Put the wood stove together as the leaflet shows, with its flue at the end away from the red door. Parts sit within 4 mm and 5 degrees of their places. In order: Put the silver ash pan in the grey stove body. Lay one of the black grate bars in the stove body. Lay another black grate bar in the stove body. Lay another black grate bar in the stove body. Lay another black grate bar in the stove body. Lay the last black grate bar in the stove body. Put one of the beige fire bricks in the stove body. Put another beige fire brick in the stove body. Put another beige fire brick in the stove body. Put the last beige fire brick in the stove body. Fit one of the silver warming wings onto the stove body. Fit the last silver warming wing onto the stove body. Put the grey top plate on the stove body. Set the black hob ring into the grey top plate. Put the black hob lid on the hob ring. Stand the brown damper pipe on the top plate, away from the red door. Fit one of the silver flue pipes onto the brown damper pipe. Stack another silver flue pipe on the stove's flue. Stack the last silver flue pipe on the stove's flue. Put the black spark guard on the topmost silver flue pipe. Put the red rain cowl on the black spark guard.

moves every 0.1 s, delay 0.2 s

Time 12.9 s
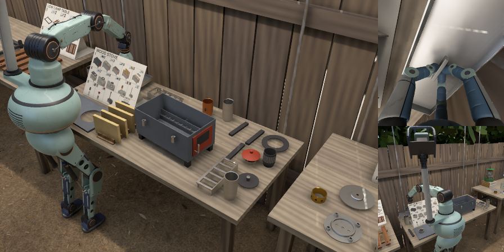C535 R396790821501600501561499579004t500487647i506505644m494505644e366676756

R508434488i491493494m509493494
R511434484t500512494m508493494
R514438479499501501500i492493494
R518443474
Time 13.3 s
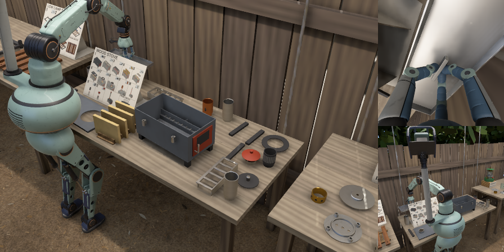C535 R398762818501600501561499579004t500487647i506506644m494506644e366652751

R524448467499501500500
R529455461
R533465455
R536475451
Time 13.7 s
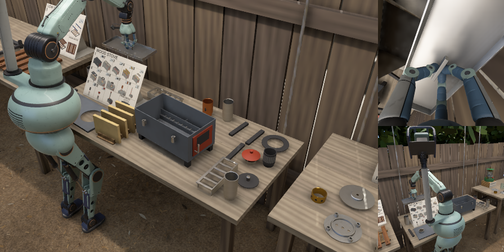C535 R406738807500600501562499578004t500487647i506506644m494506644e368632741

R538485448500501500500i492494495m507493495
R539492447
R538497445499501500500
R537499446t500511494
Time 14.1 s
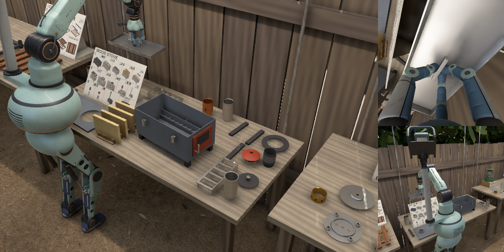C535 R421726787500600501563499578004t500487647i506506644m494506644e373620727

R536499444
R534498443
R532499442499501500500
R530499442
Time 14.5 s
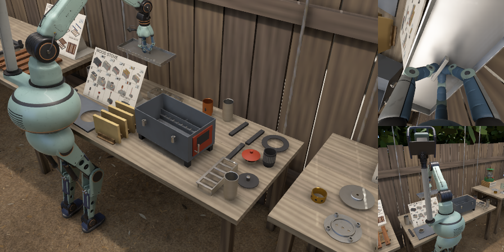C535 R438726763500600501564499577004t500486647i506506644m494506644e380616716

R528499442
R527499440499501499500
R525498439
R524498439
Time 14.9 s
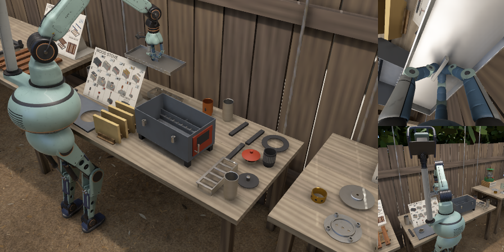C535 R451726738500600501564500577004t500486647i506506644m494506644e386614705

R522499438
R520499437500501500500
R519499437
R518500437
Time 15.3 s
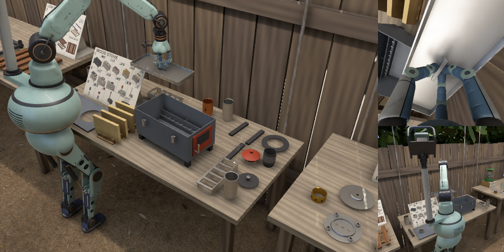C535 R462726711500600501565499576004t500486647i506506644m494505644e391614693

R517503438499501500500
R517506438
R517512438
R517519440
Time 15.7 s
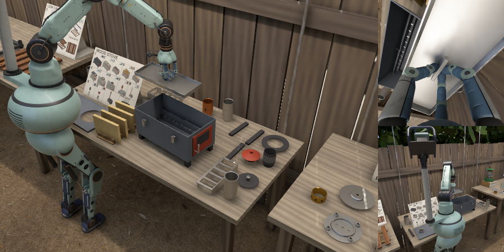C535 R470727683500600501566499575004t500486647i506506644m494505644e397616680

R514530450499501499500
R511538460
R507536476
R503528490
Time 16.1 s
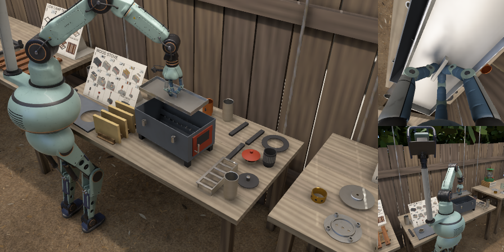C535 R477736658500600501566499575004t500486647i506506644m494505644e404625668

R500515499
hold
hold
hold
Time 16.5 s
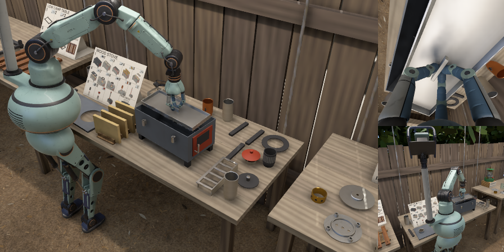C535 R479748651500600501567499575004t500486647i506506644m494505644e410633664

R499509500496500504500
R498521500492500506500
R499533500494500505500
R500538500
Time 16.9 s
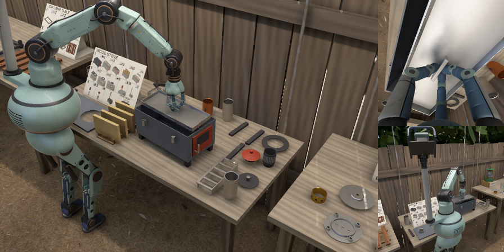C535 R478750651499600498567502575004t500486647i506506644m494505644e410635665

R500541500
R500539500
R500532500
R500524500
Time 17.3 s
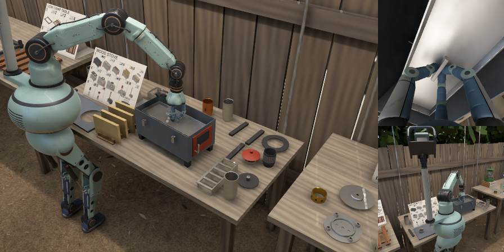C535 R478767651494600493566509574004t500486647i506506644m494505644e416648666

R500512500
hold
hold
hold
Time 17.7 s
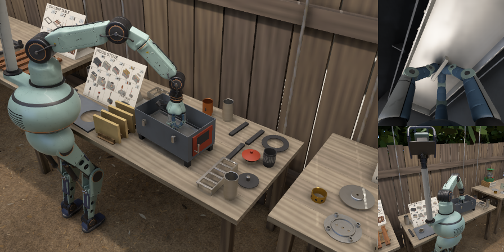C535 R478778651494600493566509574004t500486647i506506644m494505644e419656665

R500499500
R500501500500499500500
R499503500
R499504500
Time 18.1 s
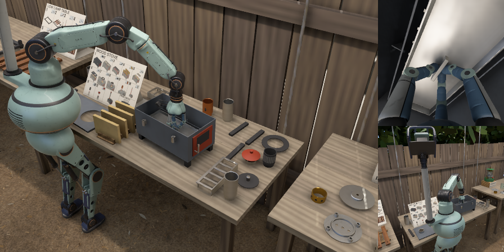C535 R478778651494600493566509574004t500486647i506506644m494505644e419656665

R500504500
R500504500
R500504500
R500504500
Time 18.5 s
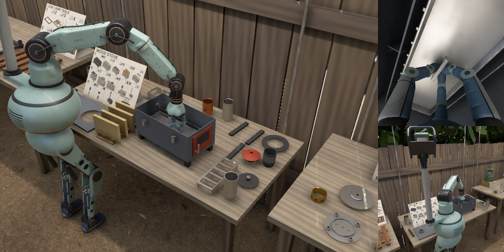C535 R478780651494600493566509575004t500486647i506506644m494505644e419658665

R500504500
R500504500
R500504500
R500504500
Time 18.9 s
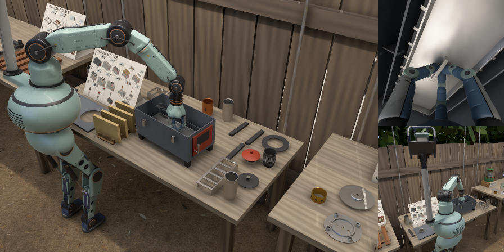C535 R478783651494600493566509575004t500486647i506506644m494505644e419660665

R500504500
R500504500
R500504501
R500504501
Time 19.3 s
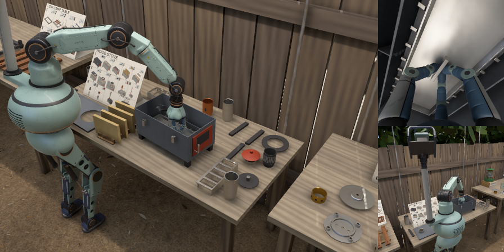C535 R478785651494600493566509575004t500486647i506506644m494505644e420662665

R500503500
R500503500
R500503500
R500502500
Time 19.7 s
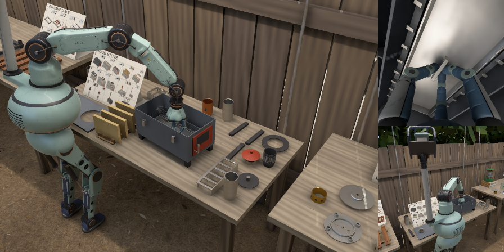C535 R478788651494600493566509575004t500486647i506506644m494505644e420664665

hold
hold
R499501500501500500500t500506497i496496497m504497497
Rt500499500i499500500m501500500
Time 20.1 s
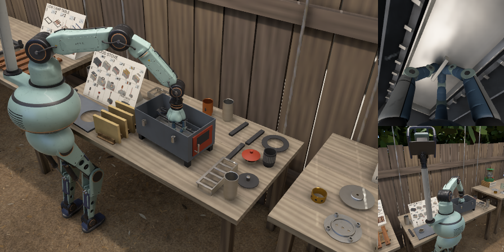C535 R478789651494600493566509575004t500486647i506506644m494505644e420665665

Rt500498500i502501500m498501500
Rt500496500i504502500m496502500
Rt500492500i509504501m491504501
Ri511505502m490504502
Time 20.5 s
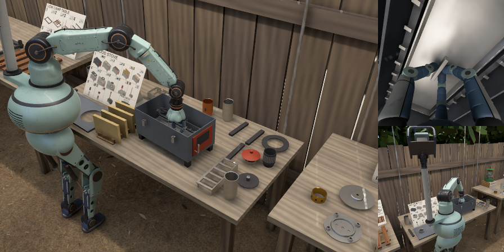C535 R478789651494600494566508575008t500484647i507507644m492507644e420664665

Rm491504502
Ri505502501
Ri503500501
Rm498500501
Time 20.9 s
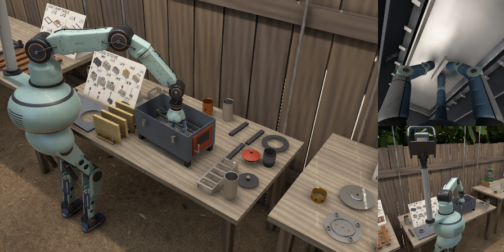C535 R478789651494600494566508575027t500477647i517511646m482511646e420665665

R500494500
R500483500
R500475499
R500474499
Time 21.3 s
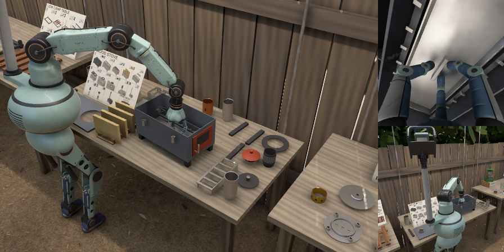C535 R478787651494600494566508575030t500476647i519511647m480511647e420664665

R500481500
R500492500
hold
hold
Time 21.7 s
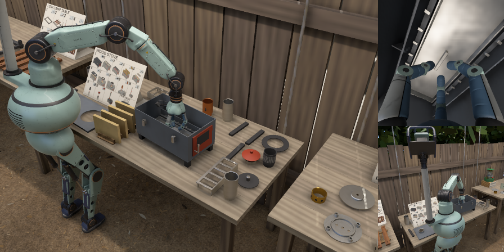C535 R478778651495600494566508575030t500476647i520511647m480511647e418656665

hold
R499488501500503500500t500489500i510506500m490506500
R499474502500506500500t500486500i513508500m488507500
R496458503500511499500
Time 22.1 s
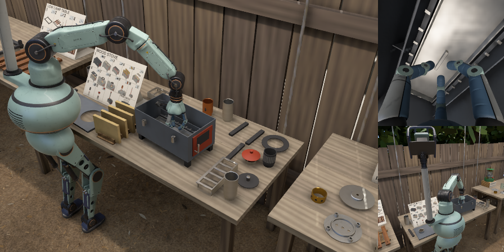C535 R478777651494600494566508575031t500476647i520511647m480511647e418655665

R491449506500515500500
R484447512501520500500
R477452519501525499500
R469466526501527499500
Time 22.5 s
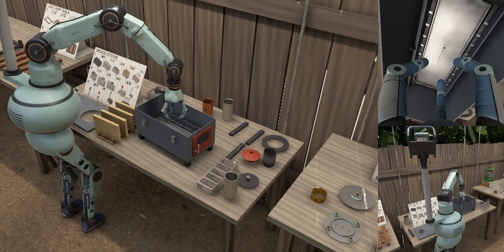C535 R475758653494600495579507561058t500463647i532519647m468518647e414642666

R463480531501527500500
R461491536501527500500
R463498539501528499500
R468501543501528499500
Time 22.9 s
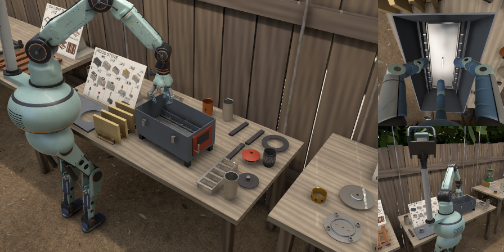C535 R461745665495600498597505525059t500463647i532519647m468518647e403623672

R475501547501528500500
R483500549500527500500
R489501552500528499500
R495506553500528499500
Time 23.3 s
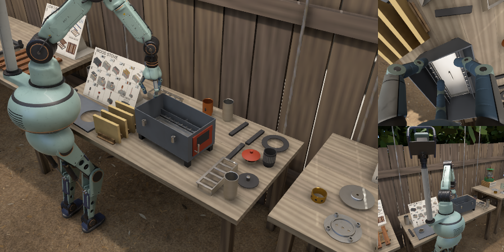C535 R449745684496600500599504484059t500463647i532519647m468518647e396615681

R498514551500528499500
R500529544501527499500
R501543534501526499500
R501554524500524499500
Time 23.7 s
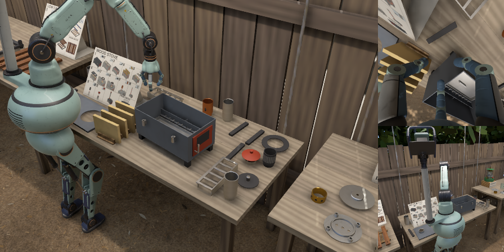C535 R446750706498600500584501445059t500463647i532519647m468518647e394617693

R501559516500521499500
R501559510500517499500
R501555505500514499500
R500541501500510499500
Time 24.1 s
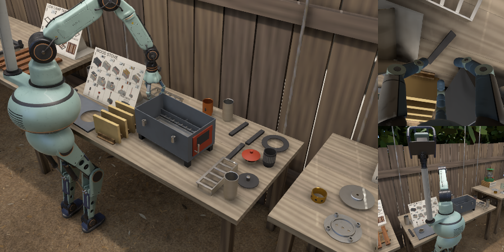C535 R446773716499600500560500420059t500463647i533519647m468518647e403633702

R500527500501506499500
R500513500501503499500
R500504499
hold
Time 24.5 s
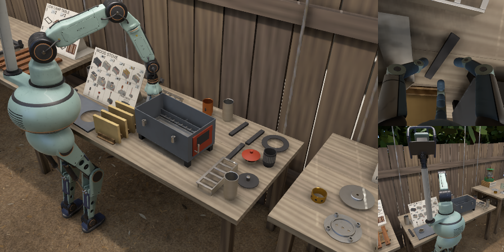C535 R446789717500600500549500413059t500463647i533519647m468518647e409647706

hold
R500507498t500506500i496497500m505497500
R500515497
R500520497500501500500t500506500i496497500m505497500
